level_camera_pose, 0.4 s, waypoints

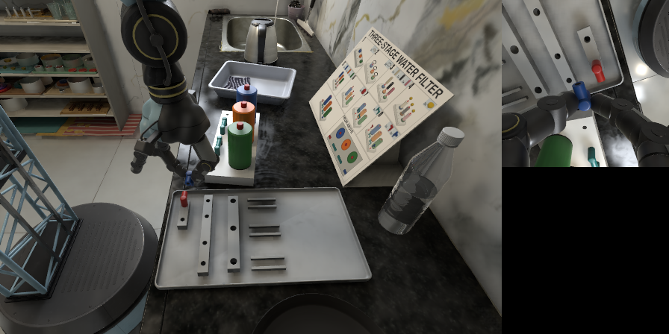R -117 398 401, 4 100 2, -93 3 36, 10, tips 0 -19 175, 30 108 170, 0 14 178, -30 105 171. Base. Camera 516, 2 69 72, 100 -3 0
R471600350504600502407503536010t500500500i500500500m500500500r500500500 B500500500

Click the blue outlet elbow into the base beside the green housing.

R476605370515599501410513541000t500507498i500493504m500490496r500494504
